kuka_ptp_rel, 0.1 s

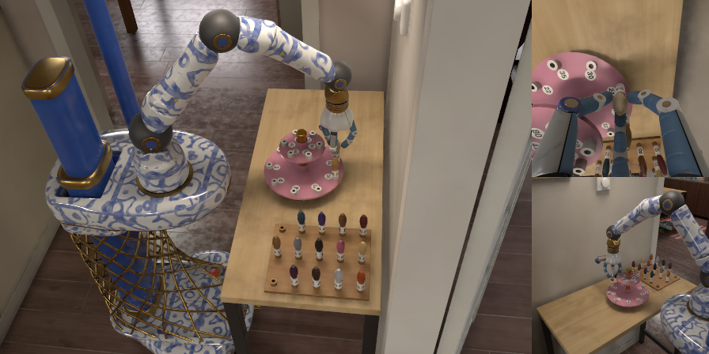R joints -17 34 1 96 2 50 54, 526 155 928, 0 3 -100, 79 -62 -2, 26, tips 0 -21 146, 18 10 146, -18 10 146. Torso joints 540. Base. Camera 601 -1028 2070, -16 67 -73, 99 15 -9

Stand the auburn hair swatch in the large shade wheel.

PTP_REL {A1 -0.04, A2 -0.55, A3 -0.03, A4 -0.23, A5 0.00, A6 0.77, A7 0.04}
GRIP(26.3)
